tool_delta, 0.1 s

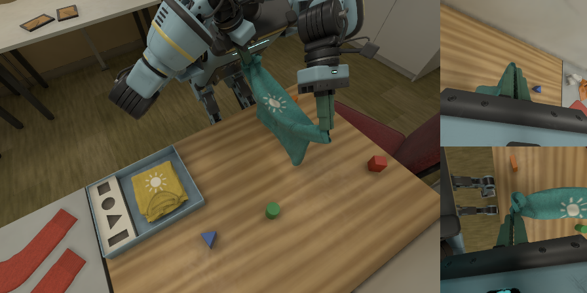R 49 379 559, 33 92 19, 60 -5 -80, 4. L 210 385 310, 10 70 -71, -83 -34 -45, 3. Base. Camera 1456, -5 83 56, 100 6 0

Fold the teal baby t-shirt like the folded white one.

R500500500500500500502 L500501500500500500497 B500478500
